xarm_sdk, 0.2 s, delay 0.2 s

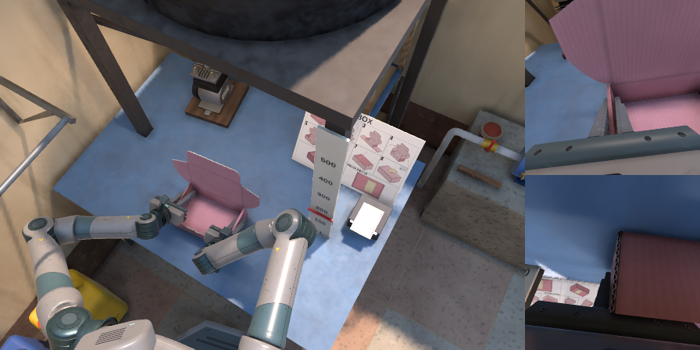R 600 -16 28, 82 -15 -56, 19 98 1, 10. L 644 207 39, 79 -14 -59, -18 -98 0, 13. Base. Camera 104 -349 1548, 41 19 -89, 29 -96 -7
right.set_servo_cartesian([599.6, -16.0, 28.4, 178.7, 56.2, 168.1])
right.set_gripper_position(65)
left.set_servo_cartesian([643.9, 207.4, 39.5, 179.7, -53.8, -9.9])
left.set_gripper_position(85)
base.move(0.0, 0.0, 0.0)

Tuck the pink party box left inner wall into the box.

right.set_servo_cartesian([602.9, -19.0, 11.2, 179.6, 63.3, 168.3])
right.set_gripper_position(51)
left.set_servo_cartesian([647.9, 208.9, 38.5, 179.9, -53.9, -10.0])
left.set_gripper_position(51)
base.move(0.0, 0.1, 0.0)
